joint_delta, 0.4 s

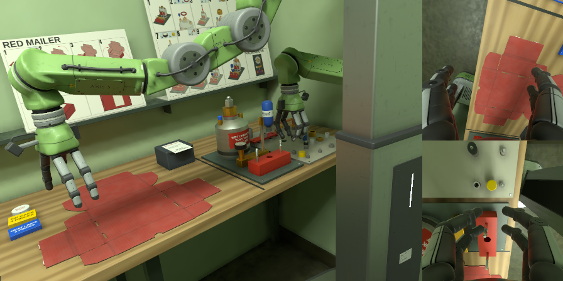R joints -59 -28 38 98 129 137 -5, 229 51 98, 0 1 -100, -98 -21 0, 32, tips 18 -24 146, 18 24 146, -18 24 146, -18 -24 146. L joints 91 35 24 42 135 127 -112, 72 763 179, 0 0 -100, 92 40 0, 126, tips 18 74 147, 18 -74 147, -18 -74 147, -18 74 147. Torso joints 823. Base. Camera -633 701 458, 88 -35 -31, -41 -91 -12

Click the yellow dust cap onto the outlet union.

R537436488505576380167500t500500500i500501500m500500500r500500500 L500500499500500499501500
